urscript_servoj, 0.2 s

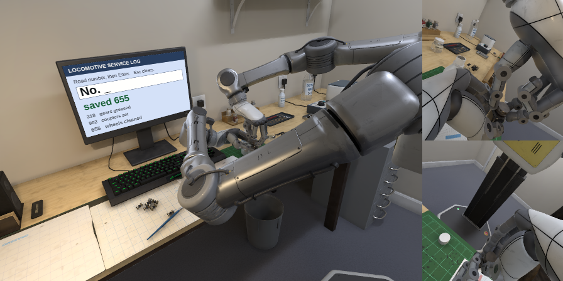R joints 92 5 -93 47 -50 98 49, 510 141 136, 0 -1 -100, -99 -13 0, 15, tips 16 32 134, 27 62 135, 7 64 134, -11 47 60. L joints 35 43 -28 91 122 -83 -1, 516 144 109, -78 -46 -42, -50 86 1, 19, tips 16 -32 134, 26 -67 136, 7 -67 136, -11 -47 60. Torso joints 675. Camera -21 658 505, 76 -48 -44, -56 -83 -8
servoj([1.6024, 0.0827, -1.6275, 0.8217, -0.8686, 1.7142, 0.8499]) # right
rq_move(219) # right
set_thumb([0.016, 0.032, 0.134]) # right
set_index([0.027, 0.062, 0.135]) # right
set_middle([0.007, 0.064, 0.134]) # right
set_ring([-0.011, 0.047, 0.060]) # right
servoj([0.6150, 0.7574, -0.4922, 1.5825, 2.1349, -1.4555, -0.0099]) # left
rq_move(209) # left
set_thumb([0.016, -0.032, 0.134]) # left
set_index([0.026, -0.067, 0.136]) # left
set_middle([0.007, -0.067, 0.136]) # left
set_ring([-0.011, -0.047, 0.060]) # left
set_torso([0.675])

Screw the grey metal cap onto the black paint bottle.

servoj([1.5656, 0.1881, -1.6114, 0.9584, -0.7986, 1.5126, 1.1398]) # right
rq_move(255) # right
set_thumb([0.018, 0.065, 0.121]) # right
set_index([0.022, 0.045, 0.128]) # right
set_middle([0.006, 0.051, 0.128]) # right
set_ring([-0.011, 0.046, 0.061]) # right
servoj([0.6040, 0.7732, -0.4956, 1.6015, 2.1424, -1.4223, -0.0038]) # left
rq_move(246) # left
set_thumb([0.011, -0.058, 0.125]) # left
set_index([0.024, -0.055, 0.132]) # left
set_middle([0.006, -0.055, 0.131]) # left
set_ring([-0.011, -0.046, 0.060]) # left
